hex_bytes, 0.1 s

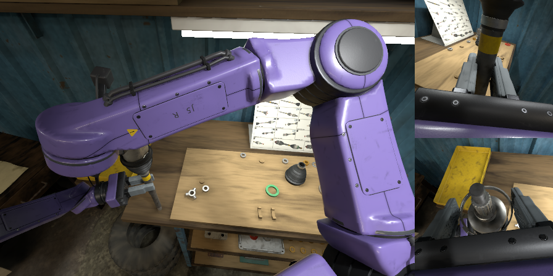R -191 284 322, -19 60 78, 97 -1 25, 82. L -185 522 320, 97 -1 25, 25 0 -97, 25. Base. Head -23 45. Camera 713, 0 71 71, 100 0 0

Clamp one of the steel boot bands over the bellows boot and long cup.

77D80885B8008008003D3800800800800800800D86800800800800800
